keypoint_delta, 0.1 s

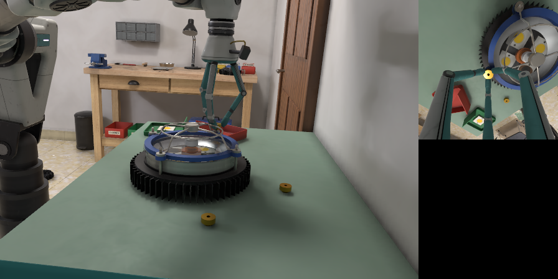R 26 191 798, 0 100 1, -99 0 -14, 18, tips 0 -15 198, 14 7 199, -14 8 199. Base. Camera 294, 1 28 96, 100 -4 0

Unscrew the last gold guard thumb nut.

R500499500483501506517501494t500513495i480487491m520490492 B500500500
